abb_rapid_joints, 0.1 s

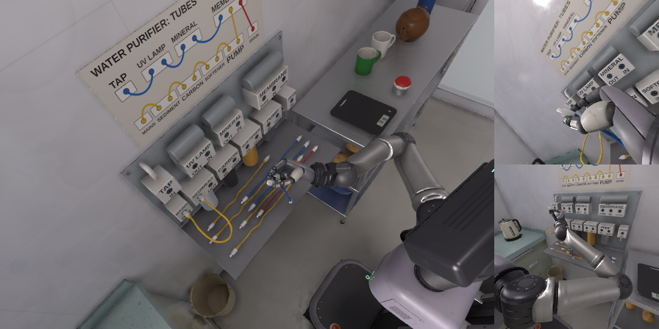R joints 70 51 127 136 16 38 -21, 439 48 1170, 14 97 19, 98 -17 12, 3, tips 14 28 105, 13 50 106, 6 38 53, -8 36 47. Torso joints 671. Base. Camera 211 270 1786, 43 -31 -85, -75 -65 -15
MoveAbsJ [69.7,51.4,127.3,136.3,16.0,37.6,-20.8], vmax, fine, tool0;
g_MoveTo 2.9;
Set_thumb [14.0,28.3,104.5];
Set_index [13.0,50.1,105.6];
Set_middle [5.8,37.7,52.9];
Set_ring [-8.2,35.7,47.3];
Set_torso [671.1];
Set_base [0.0,0.0,0.0];

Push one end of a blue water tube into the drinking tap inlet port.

MoveAbsJ [71.8,52.3,126.9,136.2,17.3,37.9,-19.6], vmax, fine, tool0;
g_MoveTo 0.0;
Set_thumb [14.0,35.4,102.5];
Set_index [13.9,42.9,103.6];
Set_middle [5.8,37.9,53.5];
Set_ring [-8.2,36.1,47.7];
Set_torso [672.5];
